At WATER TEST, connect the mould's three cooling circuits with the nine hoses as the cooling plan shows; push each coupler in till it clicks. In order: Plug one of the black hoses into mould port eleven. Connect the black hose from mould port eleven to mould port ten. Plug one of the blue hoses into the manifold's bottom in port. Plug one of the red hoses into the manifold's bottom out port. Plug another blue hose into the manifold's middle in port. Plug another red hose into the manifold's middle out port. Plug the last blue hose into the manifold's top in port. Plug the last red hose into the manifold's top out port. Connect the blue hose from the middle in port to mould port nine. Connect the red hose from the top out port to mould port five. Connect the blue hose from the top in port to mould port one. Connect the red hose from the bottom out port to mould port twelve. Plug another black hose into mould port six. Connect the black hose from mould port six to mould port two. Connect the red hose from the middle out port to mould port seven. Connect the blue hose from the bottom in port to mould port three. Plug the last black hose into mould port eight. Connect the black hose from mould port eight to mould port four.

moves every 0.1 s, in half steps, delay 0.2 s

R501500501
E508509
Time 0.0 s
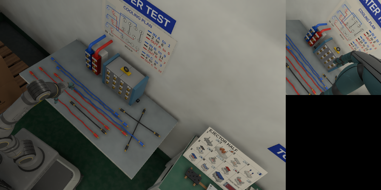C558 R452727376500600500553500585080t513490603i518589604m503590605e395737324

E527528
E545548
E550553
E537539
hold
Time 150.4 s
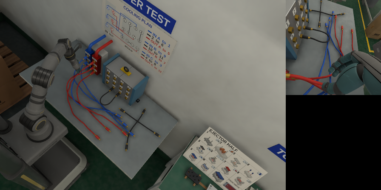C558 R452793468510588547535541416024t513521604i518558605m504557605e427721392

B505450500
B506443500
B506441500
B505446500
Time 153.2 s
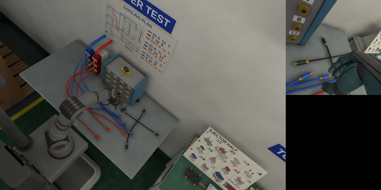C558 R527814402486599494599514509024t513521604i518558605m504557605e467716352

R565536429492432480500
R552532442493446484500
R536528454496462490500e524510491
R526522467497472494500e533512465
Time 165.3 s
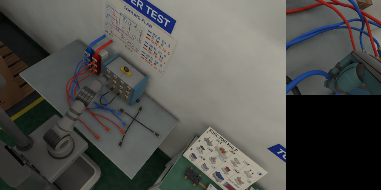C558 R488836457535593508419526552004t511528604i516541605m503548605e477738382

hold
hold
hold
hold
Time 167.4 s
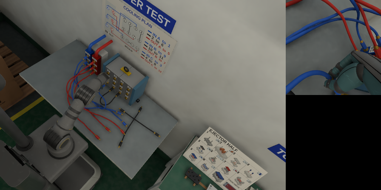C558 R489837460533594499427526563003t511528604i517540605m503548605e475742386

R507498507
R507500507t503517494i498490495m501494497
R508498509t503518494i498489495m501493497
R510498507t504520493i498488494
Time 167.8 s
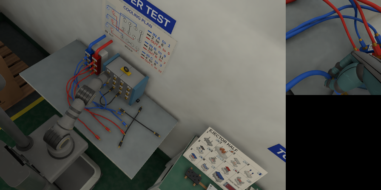C558 R490837462532595498427526563002t511529604i518539605m502548605e475743386

Rt504522491i497486493m501492496
Rt504523491i497485492m501491496
hold
hold
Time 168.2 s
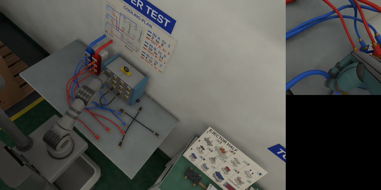C558 R490837462532595498426526563003t511529604i518540605m503548605e475743387

R501500499
R493500490
R482500476
R474500467t503519493i497488494m500492496
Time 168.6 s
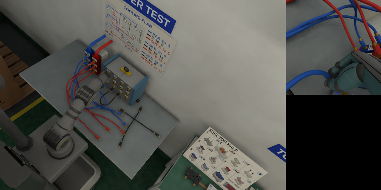C558 R491837462533595499427526563002t511529604i519539604m504548606e475742386

Rt503516495i498490496m500493497
R495498491
R501498501499502501500
hold
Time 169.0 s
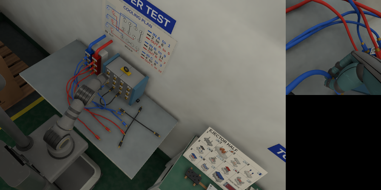C558 R487837458533594499427526563003t511528604i516540605m503548606e475739384

R503500500
hold
hold
hold
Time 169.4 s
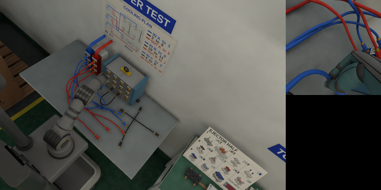C558 R487837458532595498427526563002t510528605i514540605m503546605e475739384

R504500504497496503500
R508500509493494507500
R512502510490492510500
R512504510490494510500t504520493i501487494
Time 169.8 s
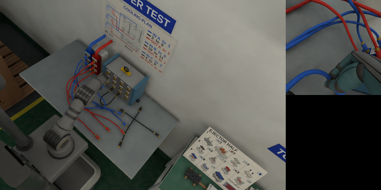C558 R488837459531595497426526561002t510528605i515540605m503546605e475741385

R511502509t505522492i501486493m501494497
R508500509t505524491i500485493
R507498507
R506500506m500492496
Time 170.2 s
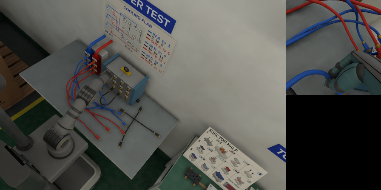C558 R490838460527596493423526558001t511529604i518539604m504547606e477745387

R506500506t504519493i498488494m500493497
R507498507t504516494i498490495m500494497
hold
Rt504517494i498489495
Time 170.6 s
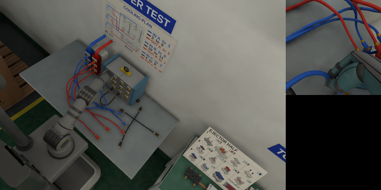C558 R490838461527596493423526558001t511529604i518539604m504548606e477747388

Rt504519493i497488494m500492496
Rt504521492i496487493
Rt504522491i497485492m500491496
R504498502
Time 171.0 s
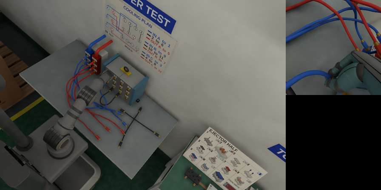C558 R490838461527596493423526558001t511530604i518539604m504548606e477747388

R497498494i497486493
R489498486
R478500474
R473500465t503515495i498490495m499493497
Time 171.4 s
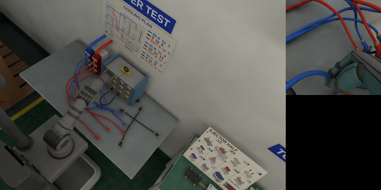C558 R490838461527596493423526558001t511530604i518539604m504548606e477746388

R482498476
R496498490
R504500502
hold
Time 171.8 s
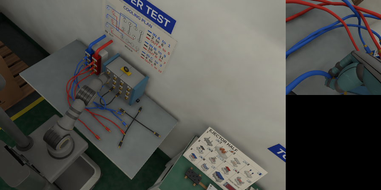C558 R486838457527596493423526558001t511530604i518539604m503548606e476742385

hold
hold
R505484479
R512468458
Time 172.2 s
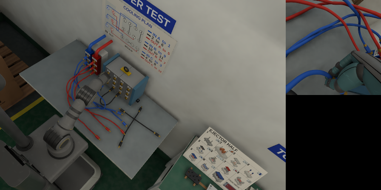C558 R487838457527596493423526558001t511530604i517539604m503547606e476742386

R538448436500502500500
R565442427501510501500
R584450417504526502500t504518494i498488495
R586468410507542504500t504520492i498487493m501492496
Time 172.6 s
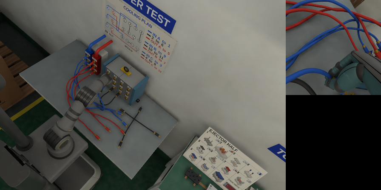C558 R492831448527596493424525560000t511530604i517539604m503547606e477735378

R586486402510558504500t504518493i498488494m501493496
R583500399514568503500t503516495i498490496m501494497
R584510400516574502500t503516494i498490495e504470435
R582514406516574499500t504519493i498488494m500493496
